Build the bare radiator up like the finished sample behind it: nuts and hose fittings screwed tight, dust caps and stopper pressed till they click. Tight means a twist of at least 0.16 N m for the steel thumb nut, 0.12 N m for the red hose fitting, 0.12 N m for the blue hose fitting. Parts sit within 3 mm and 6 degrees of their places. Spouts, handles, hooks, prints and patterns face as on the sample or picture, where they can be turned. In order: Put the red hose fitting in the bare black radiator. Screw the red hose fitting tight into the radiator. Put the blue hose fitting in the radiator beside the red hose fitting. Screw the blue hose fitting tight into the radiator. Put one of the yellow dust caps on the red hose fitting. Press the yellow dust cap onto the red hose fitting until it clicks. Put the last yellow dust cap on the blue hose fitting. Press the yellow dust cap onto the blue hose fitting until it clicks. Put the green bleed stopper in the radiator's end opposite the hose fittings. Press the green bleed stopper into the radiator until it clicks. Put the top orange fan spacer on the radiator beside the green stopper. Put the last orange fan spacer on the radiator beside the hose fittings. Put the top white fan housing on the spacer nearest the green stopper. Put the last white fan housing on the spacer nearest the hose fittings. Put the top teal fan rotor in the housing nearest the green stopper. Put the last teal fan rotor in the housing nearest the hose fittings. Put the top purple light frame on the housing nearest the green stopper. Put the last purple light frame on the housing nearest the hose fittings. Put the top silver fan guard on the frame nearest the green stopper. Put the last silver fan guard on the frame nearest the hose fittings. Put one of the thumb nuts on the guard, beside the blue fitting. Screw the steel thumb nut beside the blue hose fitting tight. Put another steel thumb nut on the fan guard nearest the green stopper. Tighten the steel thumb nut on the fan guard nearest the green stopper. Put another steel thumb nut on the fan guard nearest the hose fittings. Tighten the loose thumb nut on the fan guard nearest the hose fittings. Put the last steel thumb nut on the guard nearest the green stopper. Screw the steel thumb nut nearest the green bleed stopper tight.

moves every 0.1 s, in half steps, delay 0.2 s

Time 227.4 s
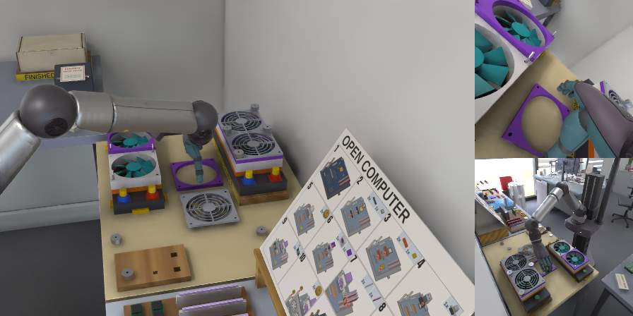C533 R479703555508600504476498597096t515475616i521617617m504619618r487619614l472616594e418622478

hold
hold
R499502498
hold
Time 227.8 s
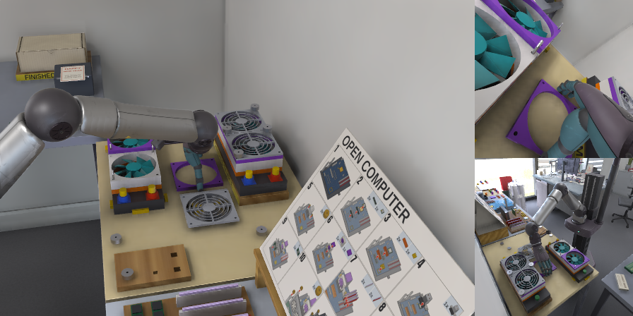C533 R479708555508600504476498597096t515475616i521617617m504619618r487619614l472616594e420624478

hold
hold
Rt500505503i500495503m500495503r500495503l500495504
hold
Ri500495503m500495503r500495503l500495504
